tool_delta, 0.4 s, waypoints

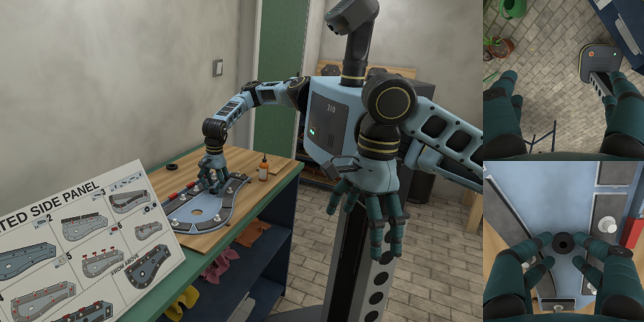R -75 577 1140, 0 100 1, -89 0 46, 24, tips 19 -20 131, 19 20 131, -19 20 131, -19 -20 131. L 218 320 502, 0 100 0, -29 0 96, 112, tips 19 66 131, 19 -66 131, -19 -66 131, -19 66 131. Base. Camera 1444, 2 38 92, 100 -5 0

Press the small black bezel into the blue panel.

R490500492501488500492t500504500i500496500m500495500r500504500 L500500500500500500500 B500500500
